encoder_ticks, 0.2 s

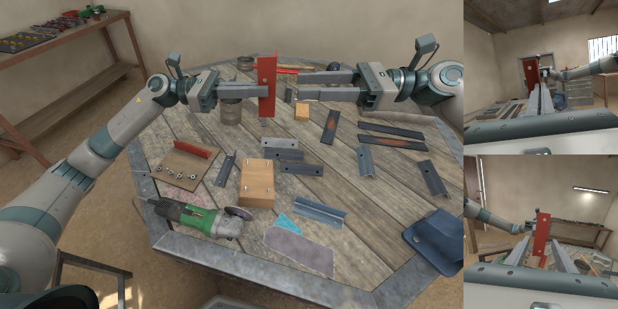R joints 66 48 -53 106 -44 48 -53, 590 -59 362, 0 99 -12, 100 0 0, 58. L joints 47 38 -36 109 -49 46 -54, 572 29 352, 0 -99 12, -100 0 0, 3. Torso joints 612. Base. Head 11 47. Camera 134 15 599, 66 13 -73, 20 -98 0
2794,2590,1443,3250,1553,2590,1446,58,2583,2479,1635,3288,1494,2568,1428,3,612,0,0,2048,2178,2583

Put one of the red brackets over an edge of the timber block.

2797,2580,1435,3252,1542,2578,1453,58,2581,2479,1636,3288,1496,2568,1426,0,612,0,0,2048,2176,2583
